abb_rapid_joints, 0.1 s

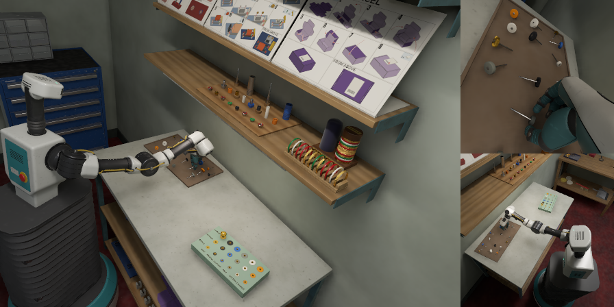R joints 73 23 39 44 -92 -66, 665 -369 23, 0 0 -100, 60 80 0, 12, tips 16 28 124, 16 66 125, 6 43 73, -10 40 65, -21 39 58. Torso joints 238. Base. Camera -623 -1192 1189, 74 35 -57, 50 -85 13
MoveAbsJ [72.7,22.7,39.3,44.4,-91.7,-66.0], vmax, fine, tool0;
g_MoveTo 11.7;
Set_thumb [15.5,28.0,124.0];
Set_index [15.8,66.1,124.8];
Set_middle [6.4,43.4,72.8];
Set_ring [-9.9,40.3,65.0];
Set_little [-21.2,39.2,58.5];
Set_torso [238.0];
Set_base [0.0,0.0,0.0];

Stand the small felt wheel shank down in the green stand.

MoveAbsJ [72.2,22.8,39.7,44.6,-91.5,-66.0], vmax, fine, tool0;
g_MoveTo 8.1;
Set_thumb [15.5,29.9,123.9];
Set_index [15.7,65.0,124.8];
Set_middle [6.4,43.5,72.9];
Set_ring [-10.0,40.3,65.1];
Set_little [-21.2,39.2,58.6];
Set_base [0.2,0.1,0.0];
